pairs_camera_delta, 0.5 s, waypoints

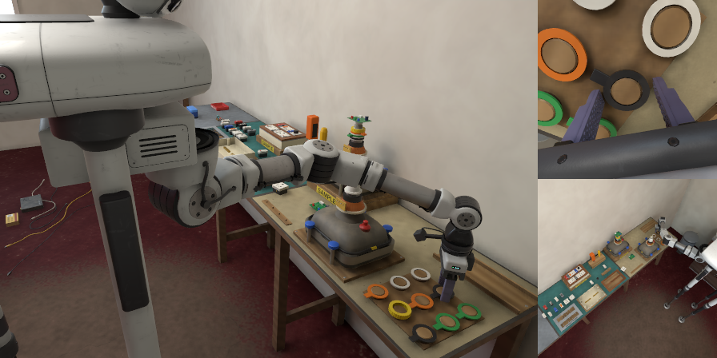R 451 282 979, -2 91 42, 32 -39 86, 58. Base. Camera 1470, 2 -90 -43

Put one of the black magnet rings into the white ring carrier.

position x=-1 y=-17 z=-8 grip=-20 | base forward=+0 left=+0 turn_left=+0.0
